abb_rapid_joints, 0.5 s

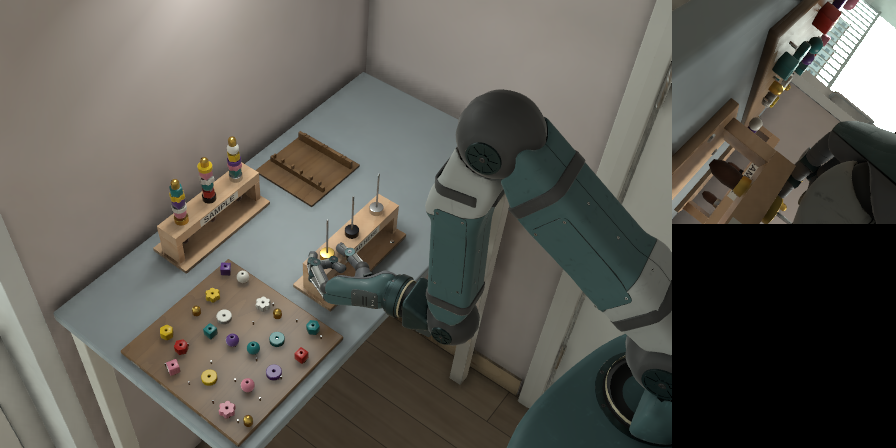R joints -18 45 139 -89 -86, 554 126 83, 94 -33 -11, 33 94 0, 17, tips 15 24 124, 16 70 125, 7 43 73. Torso joints 581. Base. Camera -91 673 1090, 51 -44 -74, -64 -76 2
MoveAbsJ [-18.0,44.8,139.3,-88.9,-86.3], vmax, fine, tool0;
g_MoveTo 17.4;
Set_thumb [14.9,24.3,124.4];
Set_index [15.6,70.0,125.4];
Set_middle [6.7,43.4,73.5];
Set_torso [581.3];
Set_base [0.0,0.0,0.0];

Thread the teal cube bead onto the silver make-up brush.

MoveAbsJ [-18.3,24.7,144.2,-72.9,-83.1], vmax, fine, tool0;
Set_thumb [15.0,24.8,124.4];
Set_index [15.5,69.7,125.4];
Set_middle [6.6,43.5,73.7];
Set_base [-0.3,0.0,0.0];
